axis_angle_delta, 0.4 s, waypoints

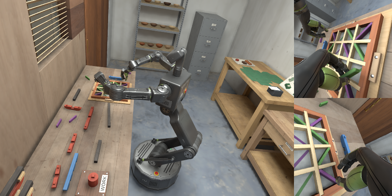R 542 -81 94, -3 -12 -99, 96 -27 0, 17, tips 15 31 125, 24 62 126, 6 63 125, -10 41 64, -22 41 58. L 554 196 84, 29 -6 -96, 17 99 -1, 6, tips 15 -35 125, 25 -55 126, 6 -58 125, -10 -43 57, -22 -41 52. Base. Camera -332 1327 984, 33 -77 -54, -87 -48 14

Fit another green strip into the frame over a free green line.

right position: -0.1 0.0 0.1; gripper: 1.6; thumb: 0.0 0.1 0.0; index: 0.0 0.0 0.0; middle: 0.0 0.0 0.0; ring: 0.0 0.0 0.1; little: 0.1 -0.2 0.2
left position: 0.0 -2.1 -1.8; rotation: -0.09 -0.08 -0.99 5.7; gripper: 0.0; thumb: 0.2 -0.9 -0.2; index: -0.2 0.6 -0.2; middle: 0.0 0.3 -0.1; ring: 0.0 0.0 0.0; little: 0.1 0.1 0.1
base: 0.0 0.0 0.0
